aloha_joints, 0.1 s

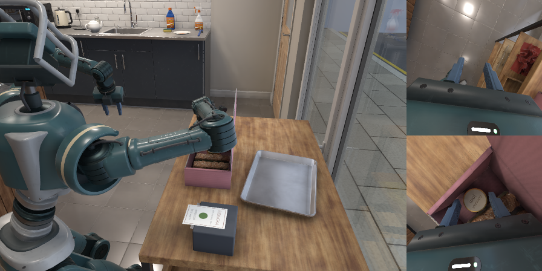R joints 106 47 -111 99 83 -67 -125, 552 -232 56, 36 0 -93, -2 -100 -1, 62. L joints 125 41 -108 123 97 -91 -63, 398 179 149, 26 23 -94, 63 -77 -1, 44. Torso joints 330. Base. Camera -291 -811 662, 70 53 -48, 60 -80 0
[2.187, 0.709, -1.893, 2.150, 1.700, -1.581, -1.106, 0.40, 1.849, 0.815, -1.930, 1.720, 1.440, -1.166, -2.174, 0.56, 0.330, 0.000, 0.000, 0.000]

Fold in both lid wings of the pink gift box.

[2.184, 0.710, -1.895, 2.153, 1.696, -1.578, -1.102, 0.40, 1.924, 0.827, -1.901, 1.736, 1.505, -1.241, -2.195, 0.56, 0.332, 0.000, 0.000, 0.000]
